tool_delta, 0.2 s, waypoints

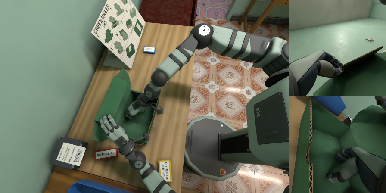R -91 696 198, -1 100 -1, -91 -1 -41, 50, tips 13 7 104, 17 70 105, 3 70 105, -11 71 103. L -177 512 136, -58 11 81, 13 99 -4, 1, tips 11 -35 104, 18 -46 105, 2 -51 108, -13 -53 106. Base. Camera 1510, -7 92 40, 100 7 0

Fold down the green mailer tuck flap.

R499498511501500500498t500503501m500500500r500501500 L483522526496501498499t503485494i500509497m501513494r503513495 B500500500
